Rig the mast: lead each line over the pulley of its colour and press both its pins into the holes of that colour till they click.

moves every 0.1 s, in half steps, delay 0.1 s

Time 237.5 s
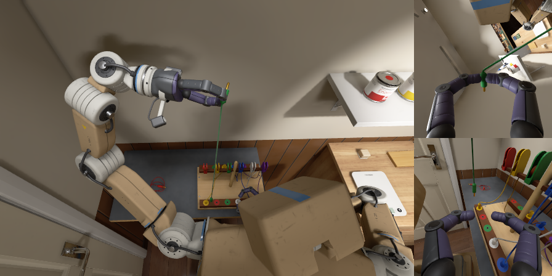C556 R523716316409530528530500595027t500478630i500522630e642696309 L504575319597509478504586551004t500512628i500491629e424625312

R429502495e423514526
R426502497e424516519
R430500503e427508516
R437498507e432500514
R450498508e449498510 L503498497
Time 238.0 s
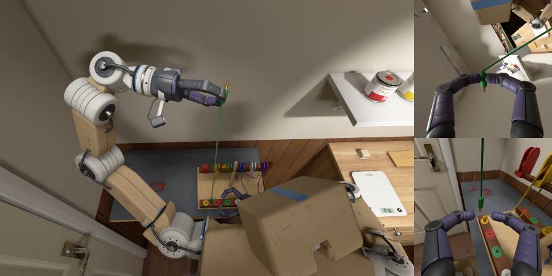C556 R504717316409530528530500595027t500478630i500522630e622699314 L504575319597509478504586551004t500512628i500491629e424625312

R465498508e463498507
R483498504e481498503
Re495498502
hold
R501498496
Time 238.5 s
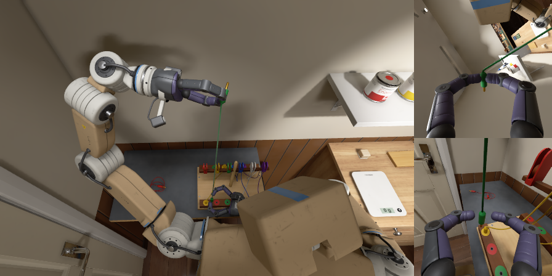C556 R498717318409529528530500595027t500478630i500522630e618698315 L504575319597509478504586551004t500512628i500491629e424625312

hold
hold
hold
R505496498t500505500i500495500
R508496497
